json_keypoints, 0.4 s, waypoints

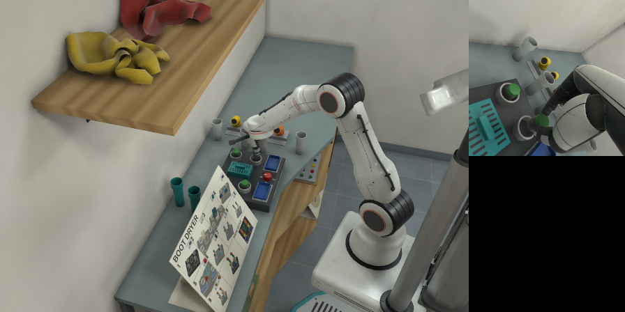R 653 -272 131, -6 -21 -98, 71 -70 11, 12, tips 22 43 177, 22 87 178, 10 64 89, -14 60 80, -31 59 72. Base. Camera -11 868 1283, 42 -61 -67, -84 -55 -2
{"arm": {"points": [660.2, -246.7, 248.0, 641.8, -260.8, 129.2, 664.1, -282.9, 132.6], "thumb": [21.5, 42.7, 176.6], "index": [21.9, 86.6, 178.2], "middle": [9.6, 64.5, 88.9], "ring": [-14.2, 60.2, 79.9], "little": [-31.3, 59.5, 72.4]}, "base": [0.0, 0.0, 0.000]}

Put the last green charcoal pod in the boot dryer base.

{"arm": {"points": [661.1, -246.1, 244.4, 645.8, -264.1, 126.3, 660.0, -278.1, 128.3], "thumb": [24.0, 62.5, 171.3], "index": [24.9, 67.7, 172.2], "middle": [9.5, 64.5, 88.7], "ring": [-14.8, 59.8, 80.3], "little": [-30.8, 59.5, 72.6]}, "base": [0.0, 0.1, 0.000]}
